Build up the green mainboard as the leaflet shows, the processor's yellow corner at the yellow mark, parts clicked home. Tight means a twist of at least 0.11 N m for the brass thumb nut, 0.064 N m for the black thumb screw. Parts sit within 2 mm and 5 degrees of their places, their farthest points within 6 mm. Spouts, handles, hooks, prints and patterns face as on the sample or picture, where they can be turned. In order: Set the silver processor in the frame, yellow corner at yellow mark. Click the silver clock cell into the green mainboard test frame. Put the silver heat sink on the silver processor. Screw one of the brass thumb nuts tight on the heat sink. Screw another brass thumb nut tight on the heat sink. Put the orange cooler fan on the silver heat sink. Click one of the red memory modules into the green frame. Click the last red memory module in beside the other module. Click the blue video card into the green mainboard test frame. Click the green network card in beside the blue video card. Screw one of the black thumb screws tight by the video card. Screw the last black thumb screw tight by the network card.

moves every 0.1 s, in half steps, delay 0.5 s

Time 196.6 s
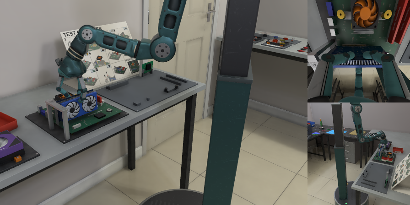C525 R428620510503600498595497530032t500478649i519511649m475514651e508571514

hold
hold
hold
R500484500
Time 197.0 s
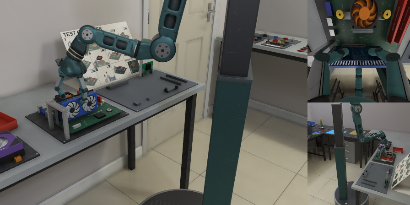C525 R428621510503600498595497530058t500462653i533519653m468518652e508571514

R500468500
R500466500
R500474500
R500486500
hold
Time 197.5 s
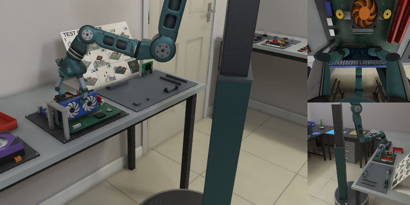C525 R428621510503600499595497530056t500463653i532518653m468518652e508571514

hold
R500498500
hold
Re496510501
